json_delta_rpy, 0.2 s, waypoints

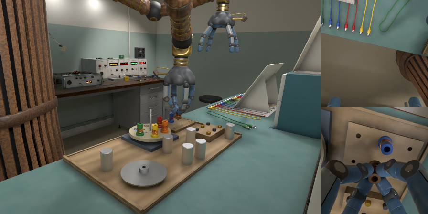R 575 20 88, 0 0 -100, 92 39 0, 13, tips 0 -16 179, 17 0 178, 0 17 179, -16 0 179. L 778 327 337, 0 0 -100, 37 -93 0, 195, tips 0 110 179, 110 0 179, 0 -110 179, -110 0 179. Camera 548 -838 330, -5 96 -26, 100 6 3

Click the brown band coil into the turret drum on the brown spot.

{"right": {"position": {"x": -39.3, "y": -12.5, "z": 10.0}, "rotation": {"roll": -0.1, "pitch": 0.1, "yaw": 7.2}, "grip": 0.00, "thumb": {"thumb_x": 0.0, "thumb_y": 10.6, "thumb_z": -5.5}, "index": {"index_x": -14.3, "index_y": -0.5, "index_z": -8.4}, "middle": {"middle_x": 0.6, "middle_y": -18.0, "middle_z": -9.8}, "ring": {"ring_x": 16.3, "ring_y": 0.2, "ring_z": -9.0}}, "left": {"position": {"x": -0.3, "y": -0.4, "z": 0.2}, "rotation": {"roll": 0.1, "pitch": -0.1, "yaw": -0.6}}}
